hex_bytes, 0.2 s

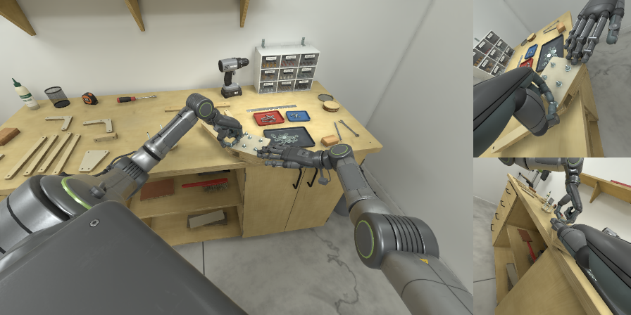R 176 634 565, -33 92 20, -80 -38 47, 27, tips 66 123 89, 30 164 123, 5 173 131, -20 166 123, -47 145 104. L -23 584 674, -1 100 0, -83 -1 -55, 0, tips 20 -42 128, 23 -66 130, 7 -53 75, -12 -51 66, -26 -50 60. Camera 1545, 0 70 72, 100 0 0

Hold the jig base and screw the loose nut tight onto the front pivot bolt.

800800800800800800E3B8008008008008008008008008008008008008008008008027F57F4810804AD3FFF800800800800800800800800800800800800800800800
